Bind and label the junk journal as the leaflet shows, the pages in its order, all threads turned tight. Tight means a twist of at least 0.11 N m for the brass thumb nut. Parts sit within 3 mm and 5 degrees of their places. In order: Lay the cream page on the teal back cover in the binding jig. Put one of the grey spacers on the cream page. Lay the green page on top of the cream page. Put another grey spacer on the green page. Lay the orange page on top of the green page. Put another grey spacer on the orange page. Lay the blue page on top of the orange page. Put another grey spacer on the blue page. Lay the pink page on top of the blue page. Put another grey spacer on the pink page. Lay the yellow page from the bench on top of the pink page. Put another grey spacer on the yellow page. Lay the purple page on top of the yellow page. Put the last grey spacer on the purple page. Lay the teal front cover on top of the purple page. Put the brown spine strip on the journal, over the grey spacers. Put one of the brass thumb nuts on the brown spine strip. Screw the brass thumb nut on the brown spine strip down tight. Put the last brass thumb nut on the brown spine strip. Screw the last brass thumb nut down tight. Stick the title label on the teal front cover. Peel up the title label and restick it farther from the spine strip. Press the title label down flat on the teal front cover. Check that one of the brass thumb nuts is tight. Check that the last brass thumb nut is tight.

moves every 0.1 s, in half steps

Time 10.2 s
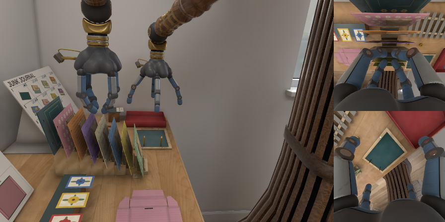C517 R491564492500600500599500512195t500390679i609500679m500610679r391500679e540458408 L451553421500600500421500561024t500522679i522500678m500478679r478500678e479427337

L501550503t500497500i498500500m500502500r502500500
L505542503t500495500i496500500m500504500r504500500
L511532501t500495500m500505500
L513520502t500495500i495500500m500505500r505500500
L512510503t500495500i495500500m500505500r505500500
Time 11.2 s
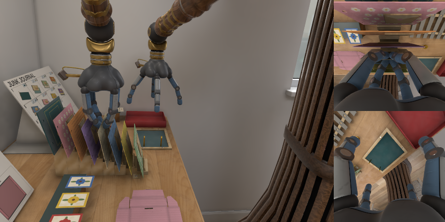C517 R490564492500600500599500512195t500390679i609500679m500610679r391500679e540458408 L453564421500600500421500561007t500513680i513500680m500487680r487500680e478435339

L508466502t500481489i477500484m500523484r523500484
L510436503t500477485i470500478m501531478r531501478
L508412502
L506402501r529501480
L503406504500500496500r528501480
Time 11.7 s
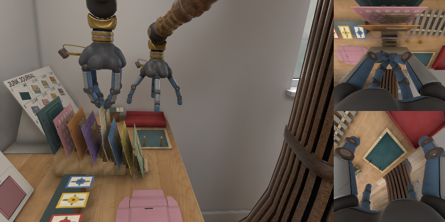C517 R490564492500600500599500512195t500390679i609500679m500610679r391500679e540458408 L454549421500600500421500561001t500510678i510500678m500489678r489499677e480422335

L496422503501500489500
L491442500501500485500
L491466500500500487500
L495482502501500489500
hold
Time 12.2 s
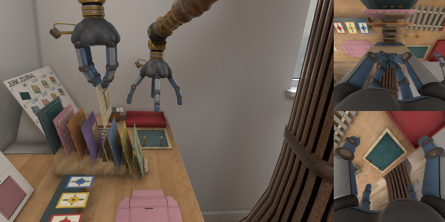C517 R490564492500600500599500512195t500390679i609500679m500610679r391500679e540458408 L453532421510600501421507561001t500510678i510500678m500489678r489499677e481417333

L502496501
hold
hold
hold
hold
hold
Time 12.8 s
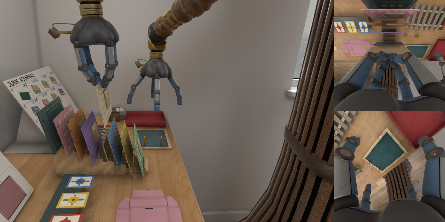C517 R490564492500600500599500512195t500390679i609500679m500610679r391500679e540458408 L452532421511599501421508561001t500510678i510500678m500489678r489499677e481417333

R501496503499500502500t500501500i499500500m500499500r501500500 L504502511502496496500
R497492501496500503500 L505504522506492492500
R491488500493500505500 L504508538509484486500
R486484502489498508500 L502510550511478481500r528502480
R481478502486498511500 L503514557513476478500
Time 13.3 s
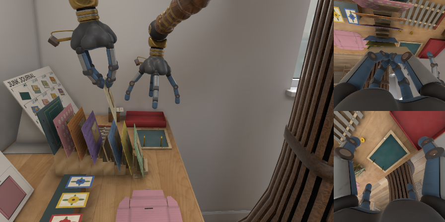C517 R488562492496600495599504513195t500391679i608500679m500608679r392500679e537456409 L453534429520598509416512553001t500510678i510500678m500489678r489499677e480424336

R477474502483498512500 L504514560514474476500
R475472501482498514500 L507514559516474477500
R474472503482498514500 L508514557515474478500
R475470501482498514500 L506512556515474478500
R475470501482498514500 L505514558516474477500
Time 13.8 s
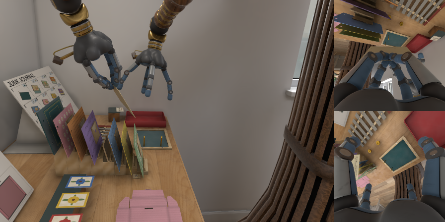C517 R480554492485597479597518513195t500391679i608500679m500608679r392500679e528450416 L454538445537588529410527533001t500510678i510500678m500489678r489499677e477440340

R474472503480498513500 L507516559516474477500
R475474501480498513500 L507514559515474478500
R475474501483500512500 L508514557515474478500
R479476501486500511500 L508516557516474477500
R484480501487498509500 L509514555515474478500
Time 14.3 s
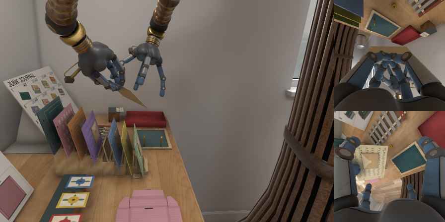C517 R472547491474590464594531511195t500391679i608500679m500608679r392500679e519445424 L456542462545573551412544516001t500510678i510500678m500489678r489499677e478457344

R487482500488498507500 L508514553512476479500
R488486501489500508500 L506512547511478481500
R492490503493500505500 L506510538510482485500
R496492503496500505500 L507504528509488491500r528503481
R499494502 L506502516504492495500
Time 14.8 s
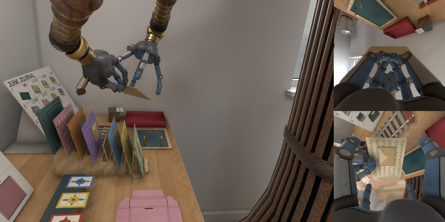C517 R468543491470585457592537509195t500391679i608500679m500608679r392500679e515443428 L457545474546560565418557506001t500510678i510500678m500489678r489499677e481469346

hold
hold
L502498501502500501500
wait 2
L504498502
hold
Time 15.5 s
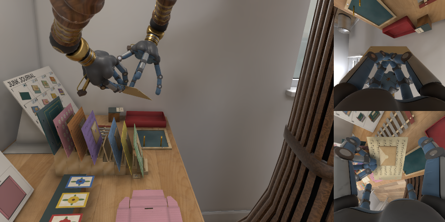C517 R468543491469585457592538509195t500391679i608500679m500608679r392500679e515443428 L457545475545559567418557505001t500510678i510500678m500489678r489499678e481470346

hold
hold
R496508494497500501500
R491518487
R487528480497500501500
R488534479
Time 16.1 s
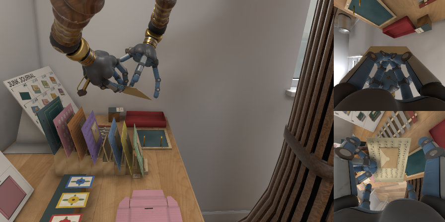C517 R466547488469584456592538508195t500391679i608500679m500608679r392500679e516444428 L457545475545559567418557505001t500510678i510500678m500489678r489499678e481470346

R492528485
R495516491
R499506497
hold
hold
Rt500505500i495500500m500495500r505500500
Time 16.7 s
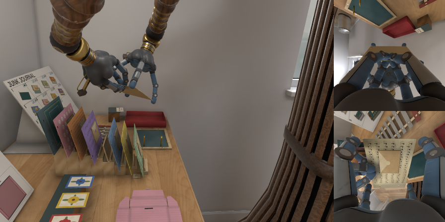C517 R464552485469584455592538508195t500391679i608500679m500608679r392500679e516446428 L457545475545559567418557505001t500510678i510500678m500489678r489499678e481470346

Rt500511500i489500500m500489500r511500500
Rt500511500i489500500m500489500r511500500
Rt500509500i489500500m500489500r511500500
Rt500506500i496500500m500496500r504500500
Rt500495500i499500500m500499500r501500500
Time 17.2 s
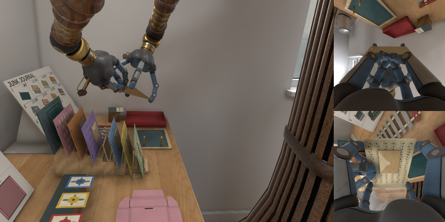C517 R464552485469584456592538508172t500404679i596501679m501596679r404499679e516446428 L457545475545559567418557505001t500510678i510500678m500489678r489499678e481470346

Rt500498502i494499502m499494502r506501502
Ri492499502m499493502r507501502
Rt500506501i489499501m499489501r511501501
hold
Ri493499501 Lt500479485i472501480r528504480
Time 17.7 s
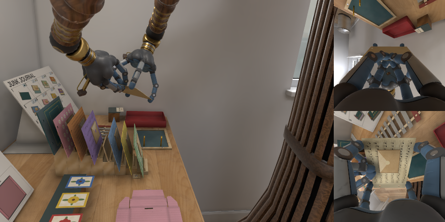C517 R464552485469584456592538508171t500402680i592502680m502593679r406498679e516446428 L457545475545559567418557505001t500510678i510500678m500489678r489499678e481470346

Ri494498501m497493501
Ri494497501r508503501
Ri493497501
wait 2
Ri493496501m496492501r508504501 Lt500489493i485500491m500515491r515502491
Lt500500501i499500500m500501500r501500500
Lt500501500i501500500m500499500r499500500
Lt500501499i501500499m500499499r499500499
Ri493496501m495492501r508505501 Lt500501499i502500499m501499499r499501499
Lt500502499i502500499m501498499r498501499
Lt500510500i508500500m501491500r491501500
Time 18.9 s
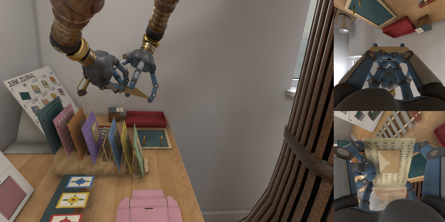C517 R464552485469584456592538508171t500402680i592501680m502593679r407499679e516446428 L457545475545559567418557505008t500513678i514500678m499486678r486499678e481470346

Lt500511500i508500501m501489500r489501501
Lt500507501m500492501
Ri494495500m494492501 Lm500497501r497500501
R505504507 L500492496m500501501
R511512519500502500500 L497484488t500499500
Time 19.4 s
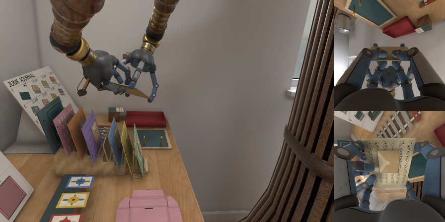C517 R464552485469584456592538508171t500402680i593501679m502593679r406499679e516447428 L457545475545559567418557505027t500523679i521500678m500477679r476500679e481470345

R519522525502508496500 L498480472496504505500m500501500r501500500
R527532522504516491500 L505482458492512512500
R532536511509524486500 L515488452489518519500
R534534499511528483500 L522498455485522522500
R533532492511528483500 L527506458485522522500
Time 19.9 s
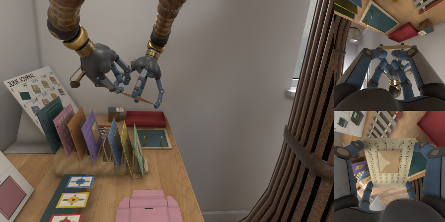C517 R471561489471589465596529493171t500402680i593500679m502593679r406499679e518449426 L458542463544570556412547511025t500522679i522500678m500478679r477500679e480459339

R529532492511528483500 L528508460485522522500
R529532492511528481500 L526508459484524523500i501500500
R529530492513528482500 L526508461484524523500
R531532491513528482500 L528510460484522523500
R531532491513530482500 L528508460486522524500
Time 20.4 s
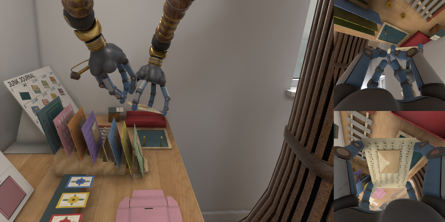C517 R479571487480596482594514469171t500402680i593500679m502593679r406499679e525447418 L465546450537585537408529525025t500522679i522500678m500478679r477500679e479445337

R529532490511528481500 L528508460486522524500
R529530492511528483500 L528510460484522523500
R528532493511528483500 L528510460485522522500
R527536491511526483500 L528508460485522522500
R523542494510522485500 L528510460484522523500
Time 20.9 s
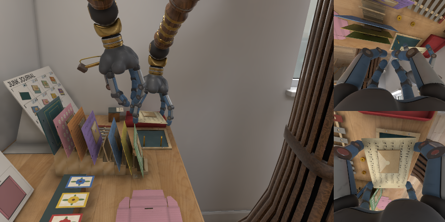C517 R487580485493600495584503445171t500402680i593500679m502593679r406499679e529447414 L472549438522596518410513541025t500522679i522500679m500478679r477500679e478431337

R515550496508516488500 L528510460484524523500
R509546500504510493500e508548502 L528510460484522523500
R504532502e515550496 L528510460485520522500
R504516502500502500500e513534495 L523514467487518518500
R503506499e504516500 L514526476491514514500
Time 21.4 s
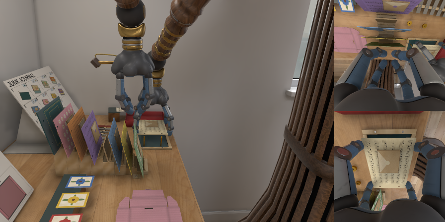C517 R489590485499600499578500438171t500402680i593500679m502593679r406499679e531456414 L477552427505600504418502557025t500522679i522500678m500478679r477500679e478420342

Re499504502 L507530486494508508500
L503526495
L500514500
L502504501
hold
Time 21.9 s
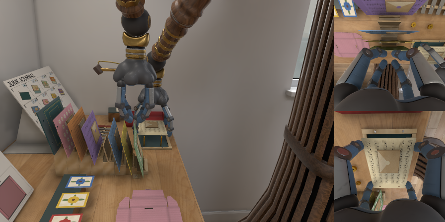C517 R489591484499600499578500438171t500402680i593500679m502593679r406499679e532457414 L478559424501600500421500561025t500522679i522500678m500478679r477500679e477422344

hold
hold
hold
hold
hold
R504504502 L502514501
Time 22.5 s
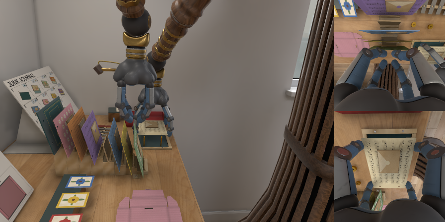C517 R489591484499600499578500438171t500402680i593500679m502593679r406499679e532457414 L478559424500600500421500561025t500522679i522500678m500478679r477500679e477422344

R504510502502500501500 L502530501499502502500
R502514501 L502542501
R502516501 L503548499t500497500i498500500m500503500r502500500
R504522502t501504500i493496501r508506501 L506544501t500495500i496500500m500505500r504500500
R504528502 L512532503t500495500i496500500m500505500r505500500
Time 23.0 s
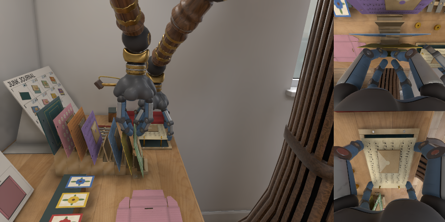C517 R489596484499600500578501438171t500402680i593500679m502593679r406499679e532460414 L478570424500600500421500561020t500519679i521500679m500480679r479500679e475432346

R502524501 L513520504t500495500i495500500m500505500r505500500
R502516501 L512510503t500495500i495500500m500505500r505500500
R502508501 Lt500495500i495500500m500506500r505500500
L504500500t500495500i495500500m500506500r505500500
Lt500499500i495500500m500501500r505500500
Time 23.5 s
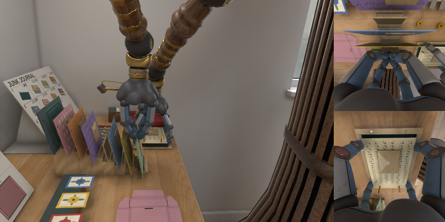C517 R489600484499600500578501438171t500402679i593500679m502593679r406499679e532463415 L480573424500600500421500561007t500513680i514500679m500487680r486500679e475434346

Lt500500499i494500500m500500499r501500499
Lt500490494i489500493m500513492r512500493
Lt500482489i478499484m500525484r523500484
Lt500476485i471499477m501533477r531500478
Lt500478486
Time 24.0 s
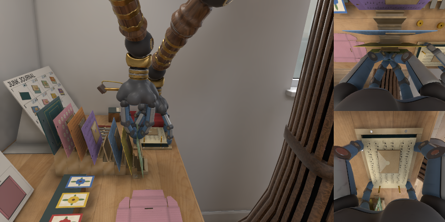C517 R489600484499600500578501438171t500402679i593500679m502593679r406499679e532463415 L480573424500600500421500561002t500510678i511500678m499489678r489499678e475435346

Li472500479r529501479
Lm501531478
R502498501
R502490501
R502482501
R502480501
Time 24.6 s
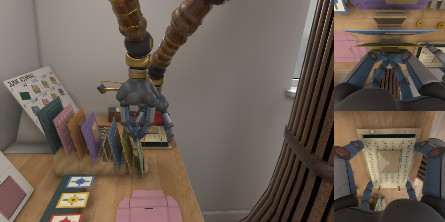C517 R489597484499600500578501438171t500402679i593500679m502593679r406499679e532462415 L480573424500600500421500561001t500510678i511500678m499489678r489499678e475435346

R502484501
hold
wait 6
Rt501504501i497496501m496494501r505504501 Lm502531478r529502479
Rt501500501i509497500m496500501r495504500
Rt501497501i528498495m497505501r476503496
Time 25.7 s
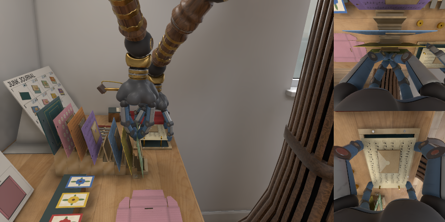C517 R489596484499600500578501438172t500402679i595500679m502594679r405499679e532460414 L480573424500600500421500561001t500510678i511500678m499489678r489499678e475435346

Rt500491500i539500487m498509501r462501488
Rt500493500i538502483m500514499r462499484
Ri527501484
Rt500498500i514501489r486500490
Rt500496499r492500493
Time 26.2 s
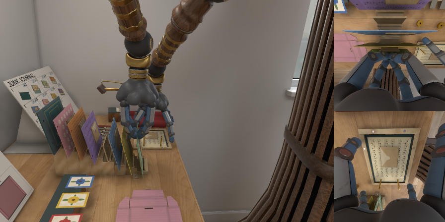C517 R489596484499600500578501438195t500393680i643500660m500609679r360500663e532460414 L480573424500600500421500561001t500510678i511500678m499489678r489499678e475435346

Rt500497499r494500495 Lt500480486i473499479m503530478r528503479
R501488503t500500499i502500499m500499500 L504488502i473500479
R498472504t500501500 L507472504
R478466509500490500500t500506500m500495500 L508448502
R443472521500478500500t500511500m500490500 L508418502
